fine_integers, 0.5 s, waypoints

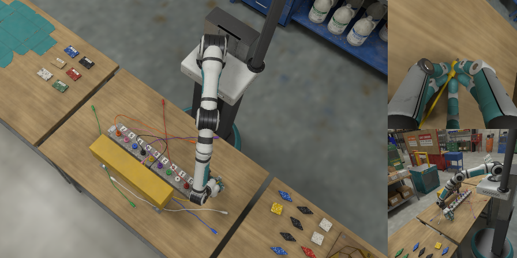R 406 350 21, -69 5 -72, 29 93 -21, 18, tips 0 -17 147, 17 -5 147, 10 14 147, -8 14 146, -15 -6 146. Base. Camera 1022 525 1965, -37 -22 -90, -61 79 6
40569,34973,2122,-4596,-23396,1114,1784,0,-1722,14652,1689,-538,14698,1029,1402,14709,-826,1388,14640,-1505,-608,14605,0,0,0

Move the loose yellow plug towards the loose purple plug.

40682,34957,1759,-4603,-23393,1121,0,0,-914,14283,462,-157,14081,288,408,14092,-287,425,14103,-485,-190,14131,5,-7,0
